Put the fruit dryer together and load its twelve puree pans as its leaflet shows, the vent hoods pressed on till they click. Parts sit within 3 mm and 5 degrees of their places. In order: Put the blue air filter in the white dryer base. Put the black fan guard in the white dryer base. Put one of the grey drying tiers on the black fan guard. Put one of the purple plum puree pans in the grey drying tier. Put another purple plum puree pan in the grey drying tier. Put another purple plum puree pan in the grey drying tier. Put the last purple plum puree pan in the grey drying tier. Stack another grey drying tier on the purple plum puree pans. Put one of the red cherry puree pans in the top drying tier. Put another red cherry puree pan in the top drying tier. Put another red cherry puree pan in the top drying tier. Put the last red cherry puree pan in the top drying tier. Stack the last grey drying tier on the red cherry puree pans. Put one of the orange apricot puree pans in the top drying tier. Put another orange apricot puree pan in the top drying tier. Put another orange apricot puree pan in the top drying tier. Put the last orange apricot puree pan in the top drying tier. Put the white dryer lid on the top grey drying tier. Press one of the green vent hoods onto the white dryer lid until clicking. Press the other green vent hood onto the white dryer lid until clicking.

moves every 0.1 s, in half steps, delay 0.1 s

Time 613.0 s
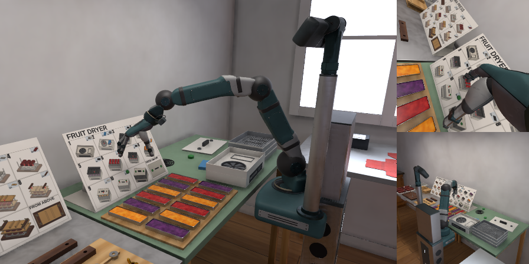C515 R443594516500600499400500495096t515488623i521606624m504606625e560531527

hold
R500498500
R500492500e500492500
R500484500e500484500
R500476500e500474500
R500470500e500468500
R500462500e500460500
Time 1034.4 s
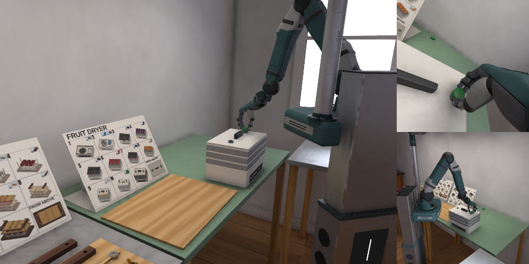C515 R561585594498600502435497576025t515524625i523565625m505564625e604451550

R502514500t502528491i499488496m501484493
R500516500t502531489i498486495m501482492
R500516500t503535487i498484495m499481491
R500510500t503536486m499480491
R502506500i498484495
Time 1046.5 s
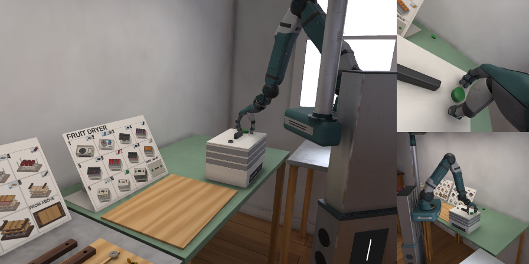C515 R561588594498600502435497576059t515507624i524581625m506581625e602453552

R502468500t500504501
R502456500t500504500
R500452500t500503500
R500454500
R500466500
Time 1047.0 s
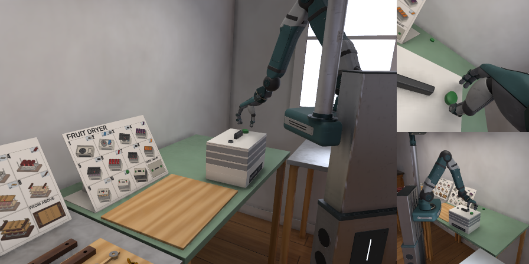C515 R561579594498600502435497576054t515512624i524581625m506581625e607448546

R500478500
R500490500
R500496502
hold
hold
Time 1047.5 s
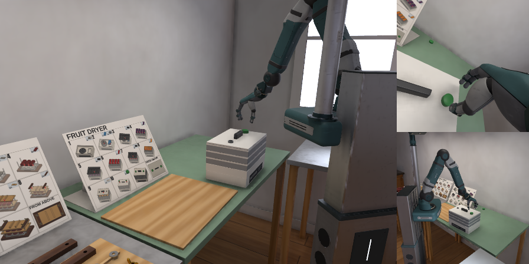C515 R561575594498600502435497576053t515513624i524581625m506581625e610445542

R500500500
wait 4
B504500504
B514500515
B528501533
R498502504 B542502553
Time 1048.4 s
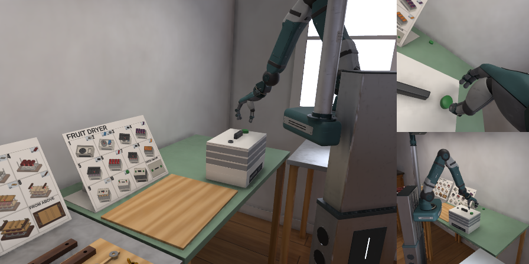C515 R559574595498600502434497575053t515513624i524581625m506581625e609445544

B553504567
R496502500 B561504573
B564505575
B562505573
B556505567
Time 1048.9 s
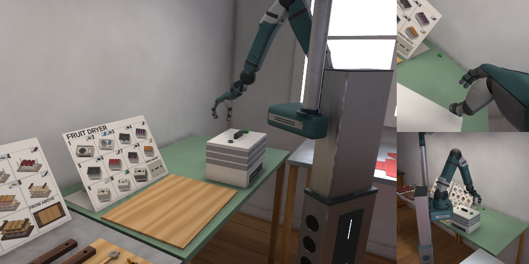C515 R532575601498600501420497560053t515513624i524581625m506581625e592445562

B546503554
B534502538
R502498500 B518502520
hold
R504498498
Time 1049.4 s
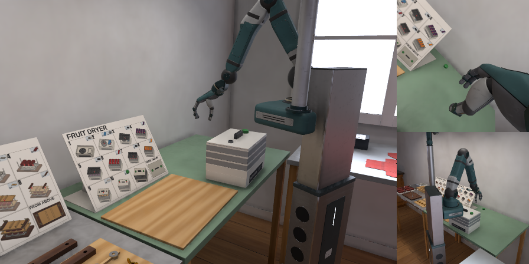C515 R510575602498600501410498545053t515513624i524581625m506581625e576445573

R504498498
hold
hold
hold
R500500500t500498500i500501500m500501500 B500500500
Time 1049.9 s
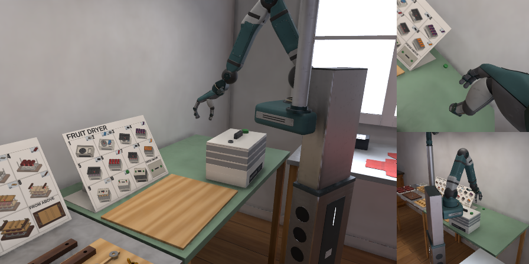C515 R510575602498600501411497545053t515513624i524581625m506581625e576445573

R492506503t500497500i500503500m500503500
R479514506
R461526510500498500500
R444534515500496500500
R428546517500496500500
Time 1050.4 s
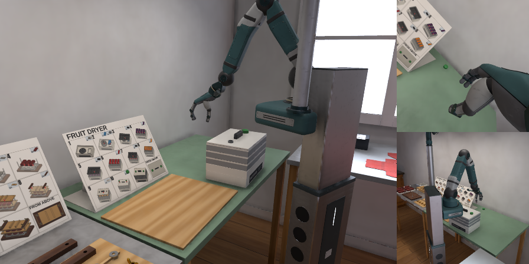C515 R505578603498600501410497544058t515510624i524584625m506584625e572448575

R416554520500496500500
R410560522500496500500
R408560521502496502500
R406560517502496502500
R404560517500494502500
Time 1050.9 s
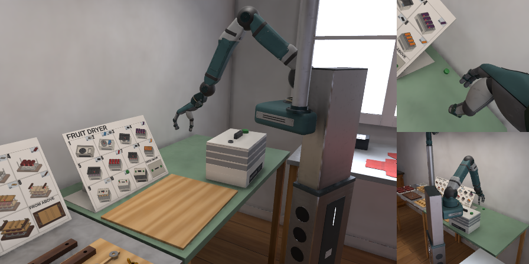C515 R483593608498600501409498541059t515510624i524584625m506584625e554462581

R404560517
R404560515500496502500
R404558513502494502500
R405558511502494502500
R411556510
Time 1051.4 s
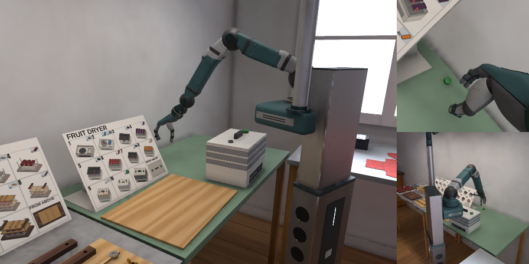C515 R459608612499600501407498536059t515510624i524584625m506584625e539484584

R417552508500498502500
R429542507500496502500
R443532505
R462522502
R474514502
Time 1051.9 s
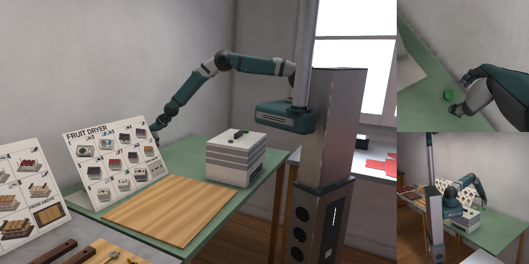C515 R440620613499600500406499534059t515510624i524584625m506584625e531507585

R486508501
hold
hold
hold
hold
hold
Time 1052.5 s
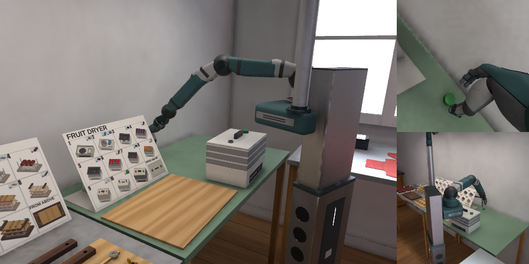C515 R438621613498600500406498534059t515510624i524584625m506584625e530512584

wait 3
R500510502
R500522504502498500500
R500536504
R500542502
R500540500
R500532500
